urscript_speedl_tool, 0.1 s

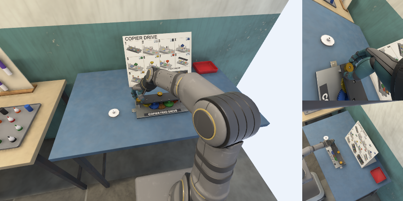R -63 497 480, 1 100 -1, -71 1 71, 32, tips 12 17 104, 20 62 105, 5 61 105. Base. Head -9 47. Camera 574, 0 73 69, 100 0 0

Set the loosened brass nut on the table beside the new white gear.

speedl(in_tool([0.008, -0.003, 0.009, 0.01, 0.02, 1.42]), a=5)
rq_move(152)
set_thumb([0.000, 0.000, 0.000])
set_index([0.000, 0.000, 0.000])
set_middle([0.000, 0.000, 0.000])
set_base([0.000, 0.000, 0.00])
set_head([0.00, 0.00])
